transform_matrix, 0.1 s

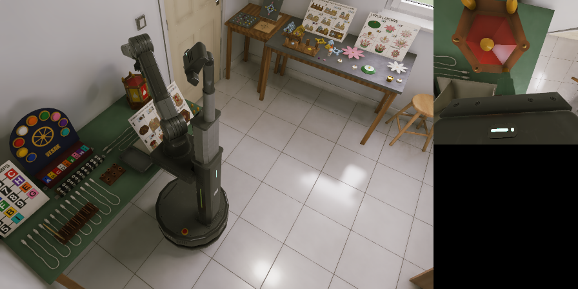R 568 -310 238, 1 0 -100, 23 -97 1, 0. Base. Camera -686 750 1469, 33 -53 -78, -84 -54 1
matrix: 0.972 0.233 0.009 0.568 0.233 -0.972 -0.004 -0.310 0.008 0.006 -1.000 0.238; gripper: 0.000
base: 0.000 0.000 0.000

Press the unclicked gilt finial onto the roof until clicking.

matrix: 0.972 0.237 0.003 0.568 0.237 -0.972 0.003 -0.311 0.004 -0.002 -1.000 0.242
